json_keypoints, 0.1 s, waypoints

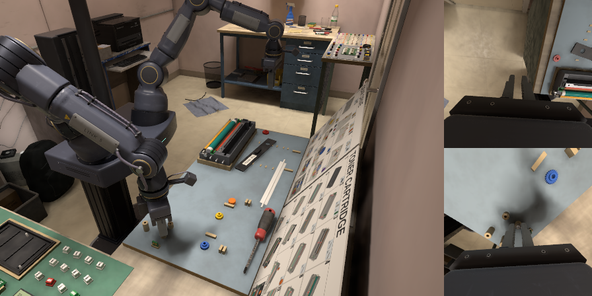R 449 -337 47, 0 0 -100, 71 -70 0, 13. L 501 422 167, 0 0 -100, 1 -100 0, 14. Base. Camera 818 -738 636, -36 75 -55, 91 42 -2
{"right": {"points": [448.3, -337.2, 166.9, 436.7, -325.8, 46.8, 460.4, -349.2, 46.9]}, "left": {"points": [500.4, 422.0, 287.3, 500.8, 405.2, 167.3, 500.6, 439.7, 167.4]}, "base": [0.0, 0.0, 0.000]}

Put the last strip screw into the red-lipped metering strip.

{"right": {"points": [448.5, -337.9, 162.2, 437.0, -325.5, 42.2, 460.8, -348.7, 42.2]}, "left": {"points": [500.7, 423.1, 287.2, 500.5, 405.1, 167.3, 500.6, 440.5, 167.2]}, "base": [0.1, 0.5, 0.000]}
